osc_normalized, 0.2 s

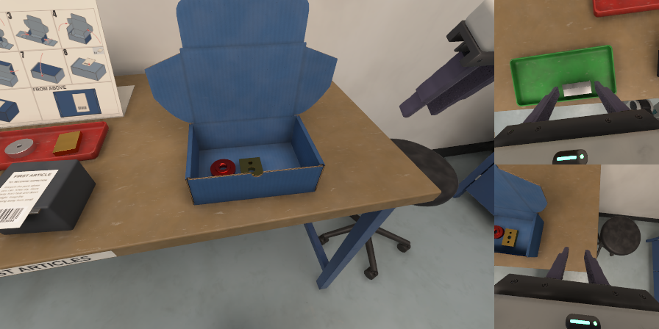R 447 -334 172, 42 1 -91, 3 -100 0, 40. L 352 617 40, 24 3 -97, 13 -99 0, 90. Base. Head -6 46. Camera 150 -8 374, 69 -7 -72, -10 -99 0

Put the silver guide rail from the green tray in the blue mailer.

[0.000, 0.000, 0.000, 0.000, 0.000, 0.000, 0.38, 0.003, 0.000, -0.077, 0.000, 0.000, 0.000, -0.41, 0.000, 0.000, 0.000, 0.000, 0.000]
